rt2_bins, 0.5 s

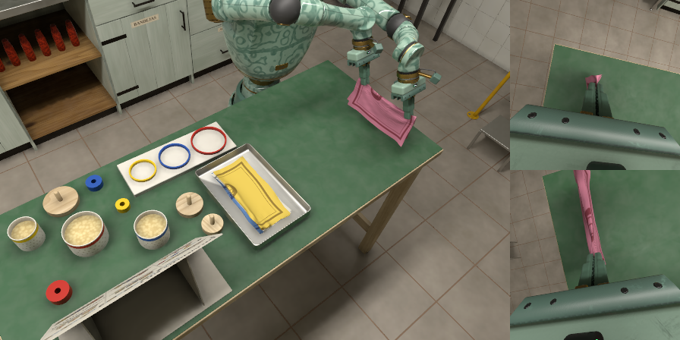R 480 146 995, 41 7 -91, 18 -98 0, 2. L 679 179 998, 43 7 -90, 17 -98 1, 2. Base. Camera 1276 -731 1905, -53 30 -80, 44 90 5

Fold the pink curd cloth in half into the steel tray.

0 115 129 136 128 128 128 255 115 130 135 128 128 128 255 128 128 128
